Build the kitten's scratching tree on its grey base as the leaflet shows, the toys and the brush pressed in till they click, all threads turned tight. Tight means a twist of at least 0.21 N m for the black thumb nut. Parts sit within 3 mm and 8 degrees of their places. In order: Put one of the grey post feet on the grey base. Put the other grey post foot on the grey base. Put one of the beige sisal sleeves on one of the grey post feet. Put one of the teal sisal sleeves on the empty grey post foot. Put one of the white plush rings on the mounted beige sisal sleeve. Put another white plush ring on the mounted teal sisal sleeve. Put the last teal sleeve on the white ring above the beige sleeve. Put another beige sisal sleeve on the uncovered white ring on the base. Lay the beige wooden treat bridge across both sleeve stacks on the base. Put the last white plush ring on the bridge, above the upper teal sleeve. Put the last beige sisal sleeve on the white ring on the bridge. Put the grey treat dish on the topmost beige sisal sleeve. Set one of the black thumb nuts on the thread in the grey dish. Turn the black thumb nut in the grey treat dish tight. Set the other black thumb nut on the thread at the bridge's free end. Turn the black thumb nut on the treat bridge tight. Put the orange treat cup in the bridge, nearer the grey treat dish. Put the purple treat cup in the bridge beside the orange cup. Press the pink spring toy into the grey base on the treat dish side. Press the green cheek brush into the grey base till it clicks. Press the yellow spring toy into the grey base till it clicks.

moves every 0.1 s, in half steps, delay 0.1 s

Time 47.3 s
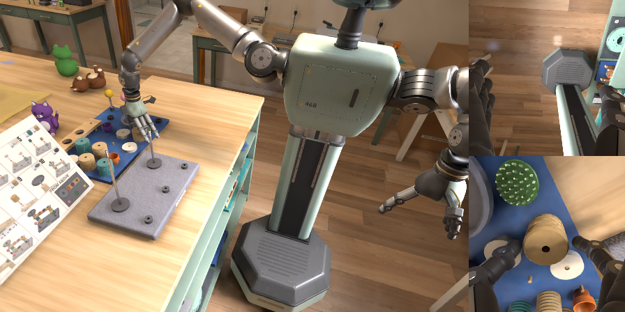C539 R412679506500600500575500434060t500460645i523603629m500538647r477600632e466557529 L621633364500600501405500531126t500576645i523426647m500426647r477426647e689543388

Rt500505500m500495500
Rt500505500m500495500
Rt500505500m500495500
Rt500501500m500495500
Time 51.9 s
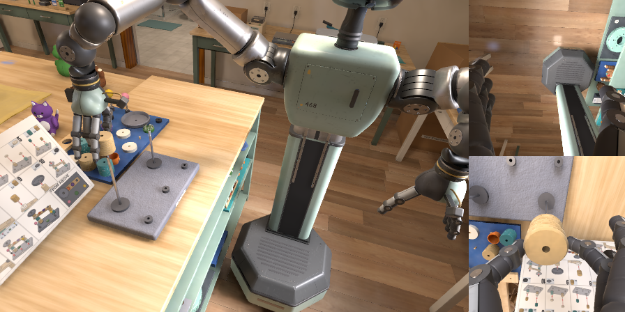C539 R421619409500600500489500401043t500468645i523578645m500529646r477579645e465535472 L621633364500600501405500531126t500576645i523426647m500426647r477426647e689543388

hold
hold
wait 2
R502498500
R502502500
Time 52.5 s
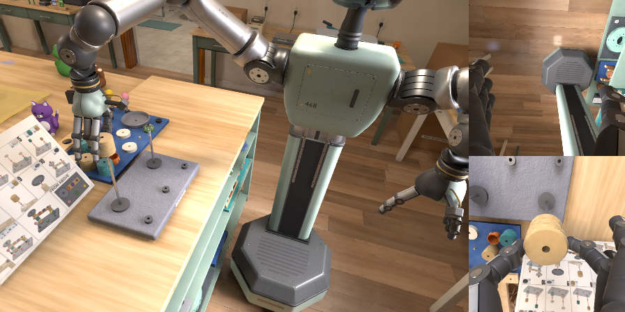C539 R421620409500600500489500401043t500468645i523578645m500529646r477579645e465536472 L621633364500600501405500531126t500576645i523426647m500426647r477426647e689543388

R504520503
R504544503499500504500
R502560502500500508500
R502562502501500513500
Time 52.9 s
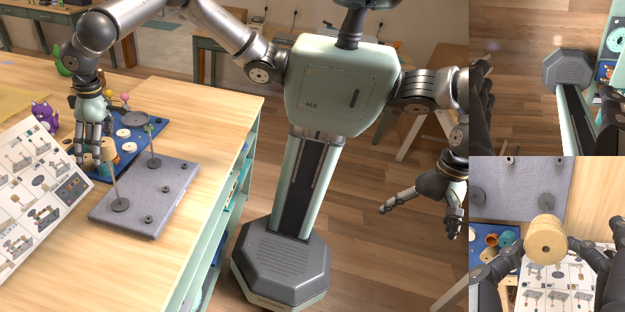C539 R421625409499600500489500401043t500468645i523578645m500529646r477579645e463538473 L621633364500600501405500531126t500576645i523426647m500426647r477426647e689543388

R505552503503500523500
R505542503503500533500
R506532501502500537500
R508532502502500539500
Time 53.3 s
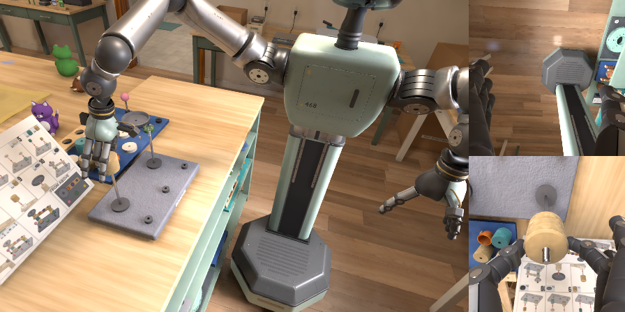C539 R422637409483599503489501401043t500468645i523578645m500529646r477579645e461541474 L621633364500600501405500531126t500576645i523426647m500426647r477426647e689543388

R506536501502500537500
R504538501503500535500
R504544501504500531500e502514451
R504552503503500525500e491530455
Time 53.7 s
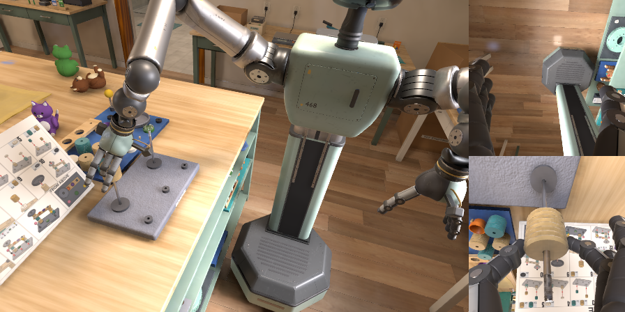C539 R422645409457590505489500401043t500468645i523578645m500529646r477579645e462541469 L621633364500600501405500531126t500576645i523426647m500426647r477426647e689543388

R502568502501500515500e486540458
R500582502
R500588502
R500582502
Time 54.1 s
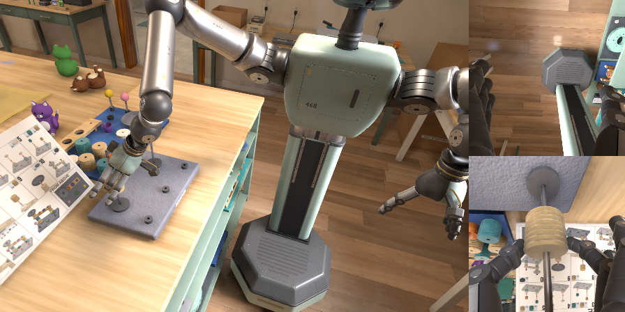C539 R422659409447585506489500401043t500468645i523578645m500528646r477579645e459548460 L621633364500600501405500531126t500576645i523426647m500426647r477426647e689543388

R500558502
R500534502
R502514502
hold
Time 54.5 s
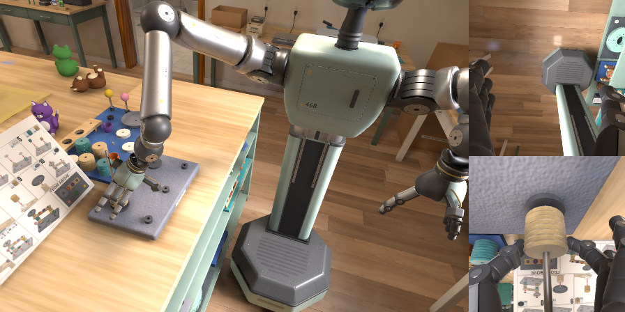C539 R422673409447585506489500401043t500468645i523578645m500528646r477579645e458556454 L621633364500600501405500531126t500576645i523426647m500426647r477426647e689543388

R500500502
hold
Rt500509498i500499500m500488497
Rt500503499i500499500m500496499
R500498502t500499500i500501500m500501500
Ri500501500
Rt500499500
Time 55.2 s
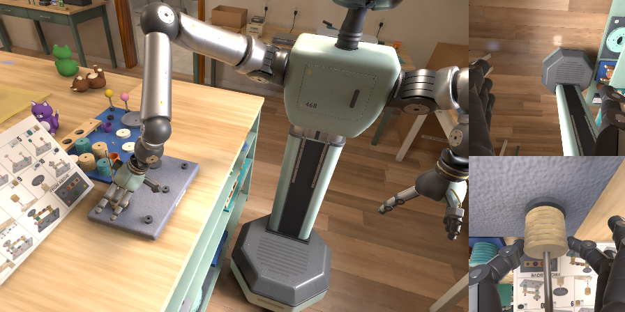C539 R422674409447585506489500401045t500467645i523578645m500530646r477579645e458556454 L621633364500600501405500531126t500576645i523426647m500426647r477426647e689543388

Rt500499500m500501500
Rt500497500m500502500
Rt500493500i500508496m500508500r500508496
Rt500492500i500514492m500509500r500514492
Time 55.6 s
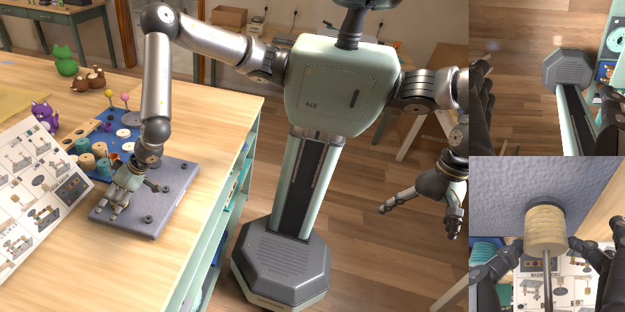C539 R422674409447585506489500401050t500464645i523579645m500532646r477579645e457556454 L621633364500600501405500531126t500576645i523426647m500426647r477426647e689543388

Rt500495500i500517489m500506500r500514492
Rt500498500i500515489r500512492
Ri500511492r500509493
Ri500507494
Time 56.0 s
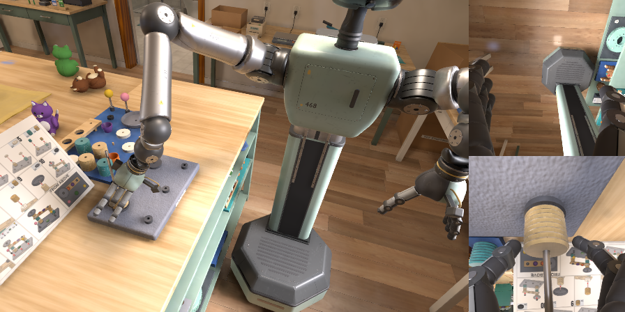C539 R422674409447585506489500401062t500459645i523597634m500539646r477595636e457556454 L621633364500600501405500531126t500576645i523426647m500426647r477426647e689543388

Ri500504497
hold
Ri500503497
R502496502i500502498
hold
R504494503i500502498r500505496
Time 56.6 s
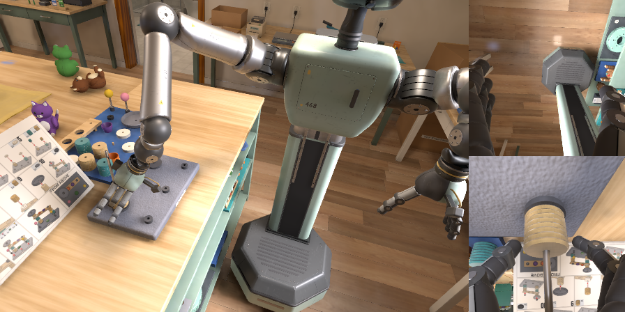C539 R422673409447585506489500401062t500459645i523601630m500539646r477596635e457556454 L621633364500600501405500531126t500576645i523426647m500426647r477426647e689543388

R508484502500498500500r500504497
R515472505500496498500r500504497
R536466522499490494500r500504496
R556466543498484489500
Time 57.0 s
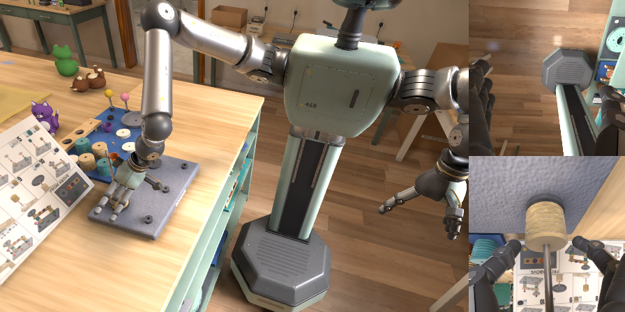C539 R424670410447585505490500400062t500459645i523601631m500539646r477599632e458554456 L621633364500600501405500531126t500576645i523426647m500426647r477426647e689543388

R556470565499476484500r500504496
R546476575502472482500r500502498e484492623
R523484576502472480500e497490620
R499488571504472480500e513478603
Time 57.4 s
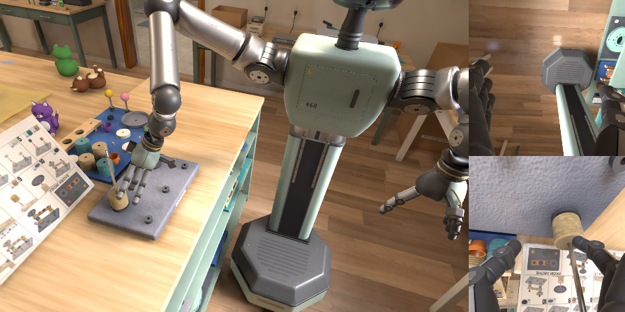C539 R435664421457590497507500400062t500459645i523601631m500539646r477599633e455551479 L621633364500600501405500531126t500576645i523426647m500426647r477426647e689543388

R476492564504472482500e521476586
R459494561506470481500r500502498e521482574
R443496556506468481500e516490552
R434498552508468481500
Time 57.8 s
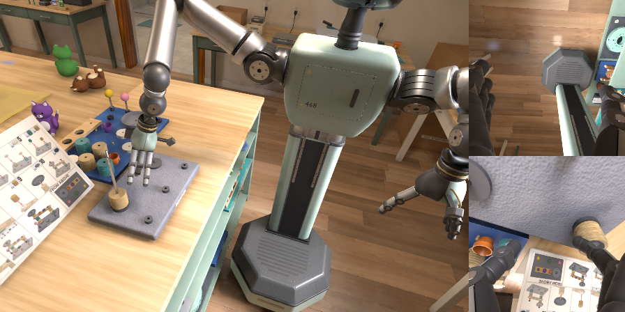C539 R431663435471595491528500404062t500459645i523601631m500539646r477597634e458546499 L621633364500600501405500531126t500576645i523426647m500426647r477426647e689543388

R427500544510468482500
R422504539510468482500
R417508536510468482500
R409510534512470484500e475526444
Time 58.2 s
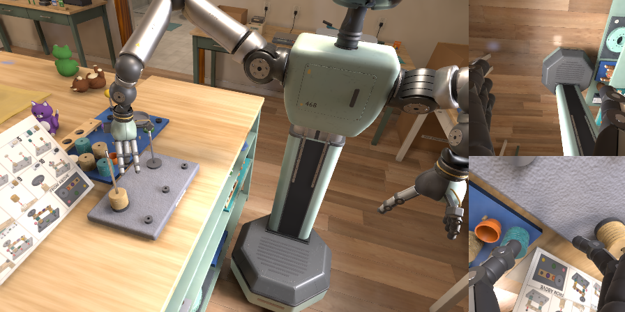C539 R416663445488599493550500414062t500459645i523601631m500539646r477596635e458547502 L621633364500600501405500531126t500576645i523426647m500426647r477426647e689543388

R418516530511474488500
R434524521508480491500
R463520513505490495500
R486508507
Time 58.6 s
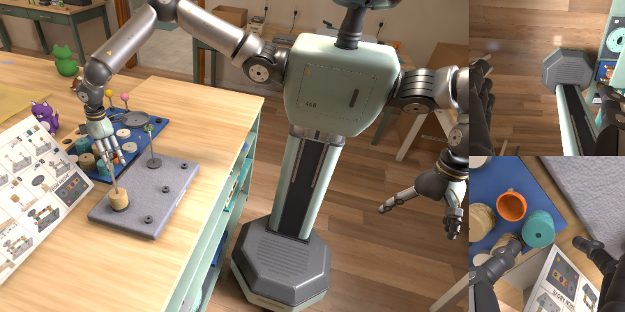C539 R398668451500600499566499425062t500459645i523601631m500539646r477596635e453554490 L621633364500600501405500531126t500576645i523426647m500426647r477426647e689543388

hold
hold
hold
hold
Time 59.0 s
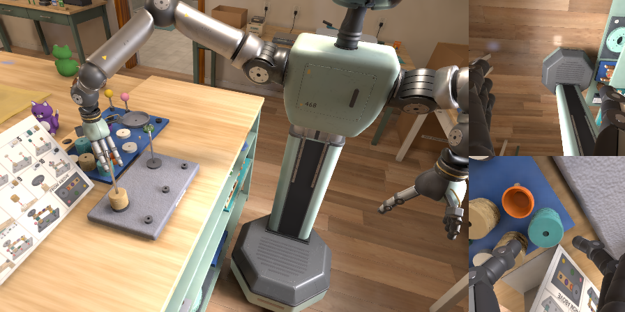C539 R396669452500600500567500426062t500459645i523601631m500539646r477596635e452555488 L621633364500600501405500531126t500576645i523426647m500426647r477426647e689543388

R500522500
R500546502
R502548502
R500534502
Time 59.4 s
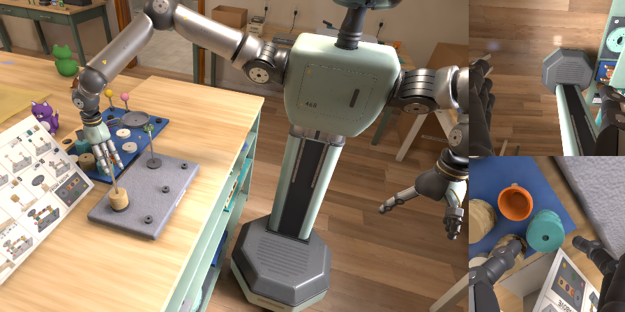C539 R396674452501600500567500426062t500459645i523601631m500539646r477596635e451559487 L621633364500600501405500531126t500576645i523426647m500426647r477426647e689543388

R504516503
hold
hold
R502496500
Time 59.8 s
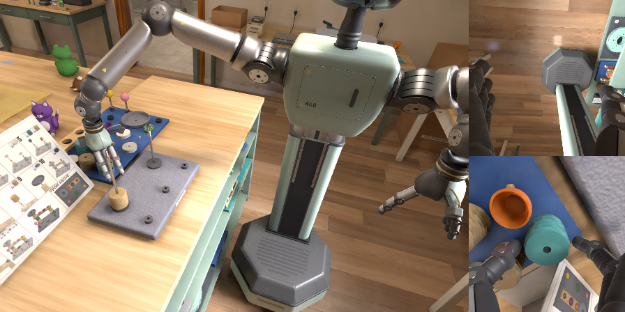C539 R396679452500600500567500426062t500459645i523601631m500539646r477596635e450562487 L621633364500600501405500531126t500576645i523426647m500426647r477426647e689543388

hold
Rt500502500i500502498m500498500r500507494
Rt500505500m500495500
hold
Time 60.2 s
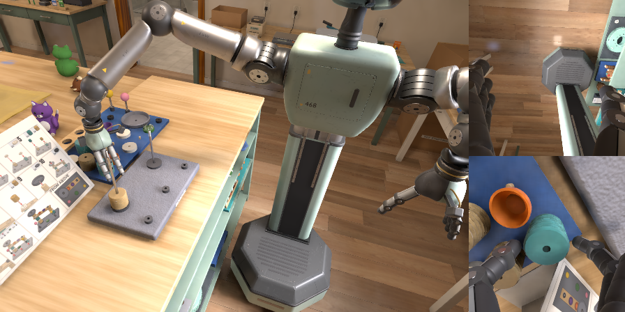C539 R396679452500600500567500426062t500459645i523601631m500539646r477596635e450562487 L621633364500600501405500531126t500576645i523426647m500426647r477426647e689543388

Rt500505500m500495500
Rt500505500m500495500
Rt500505500m500495500
Rt500505500m500495500
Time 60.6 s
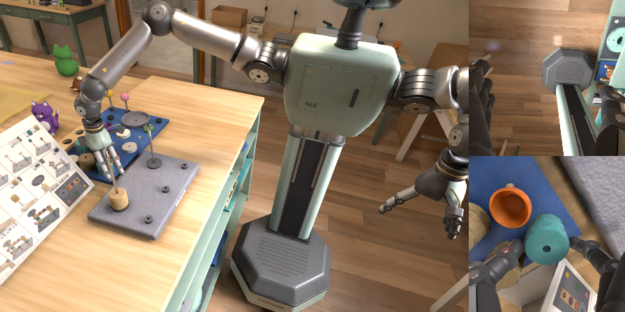C539 R396679452500600500567500426051t500464645i523600631m500533646r477601631e450562487 L621633364500600501405500531126t500576645i523426647m500426647r477426647e689543388

Rt500501500m500499500
Rt500504499i500501499m500493499r500501499
Rt500508498i500498502m500487497r500498502
R504496501t500511498i500495504m500483496r500494505
R504482501i500493505r500493506
R504464503500498500500t500512498i500493505m500483496r500492506
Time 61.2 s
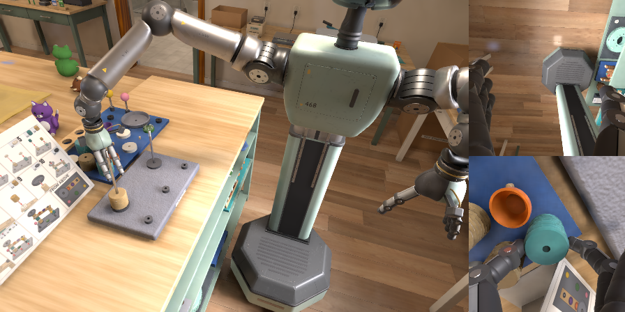C539 R396679452500600500567500426045t500467645i523598633m500530646r477598633e450562487 L621633364500600501405500531126t500576645i523426647m500426647r477426647e689543388

R507450504500496500500i500493505
R516446503500492500500i500493504r500496502
R534432505500482500500i500493504
R549422508500472500500e539428518
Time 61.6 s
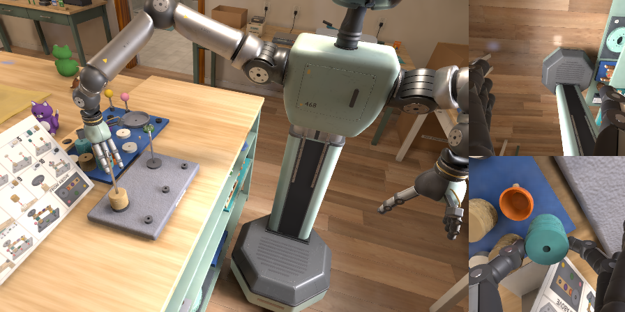C539 R397670452500600500570500428044t500468645i523589639m500530646r477588640e452556489 L621633364500600501405500531126t500576645i523426647m500426647r477426647e689543388

R557422510500468502500i500494503r500503498
R557426510500466500500i500494503
R553430509500464500500
R551434509502464498500i500496502
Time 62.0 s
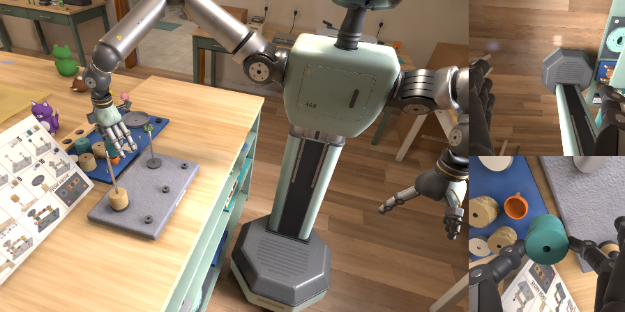C539 R408654453499600499584500446044t500468645i523582643m500530646r477585642e462540494 L621633364500600501405500531126t500576645i523426647m500426647r477426647e689543388

R556434508502466498500e542456525
R560434508500466500500e538470545
R565434510500466500500e532484560
R569438512500468500500e528496563
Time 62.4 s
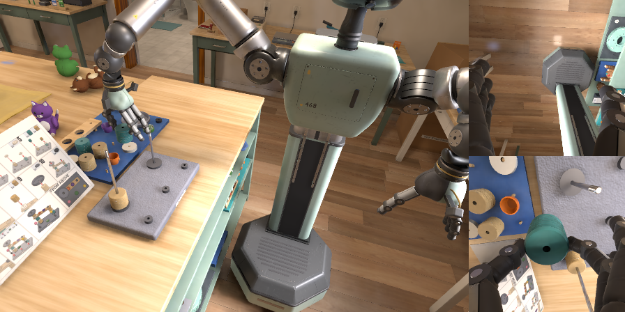C539 R420640455499600500595500470044t500468645i523579645m500530646r477586642e471530502 L621633364500600501405500531126t500576645i523426647m500426647r477426647e689543388

R561464509500476498500e513510554
R548492506500484498500e498520538
R526504503e492516519
hold
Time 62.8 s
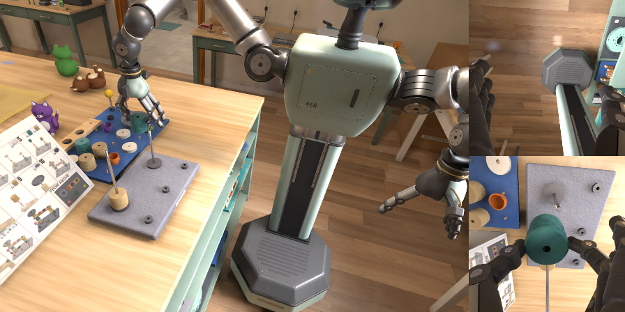C539 R432632457500600499599500488044t500468645i523578645m500530646r477586642e475531514 L621633364500600501405500531126t500576645i523426647m500426647r477426647e689543388

hold
hold
hold
hold
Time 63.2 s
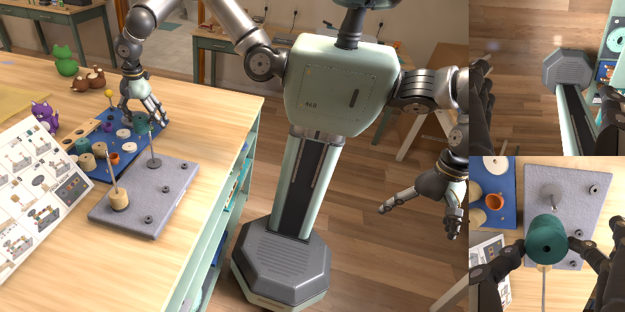C539 R433633457500600500599500489044t500468645i523578645m500530646r477586642e475532515 L621633364500600501405500531126t500576645i523426647m500426647r477426647e689543388

hold
R504498503
hold
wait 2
R513500515e501510516
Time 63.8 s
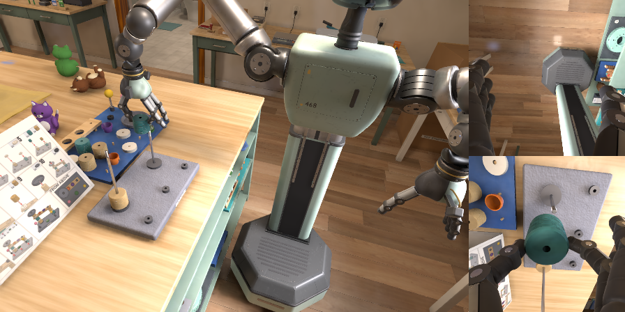C539 R433633457500600500599500489044t500468645i523578645m500530646r477586642e475532515 L621633364500600501405500531126t500576645i523426647m500426647r477426647e689543388

R522504529e501520535
R524510530e501520533
R518514522
R510514512502500498500
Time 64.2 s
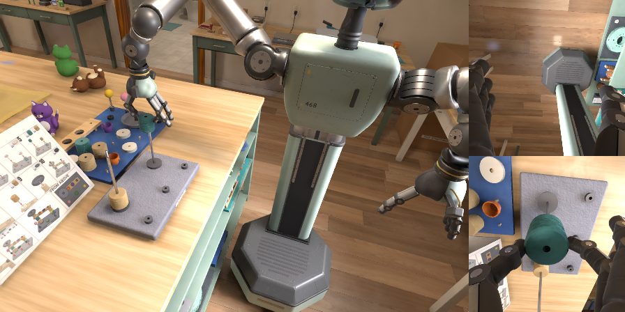C539 R437635462500600500599500489044t500468645i523578645m500530646r477586642e476535521 L621632364500600501405500531126t500576645i523426647m500426647r477426647e689543388

R504510503
R502510500
R502508502
R504504503
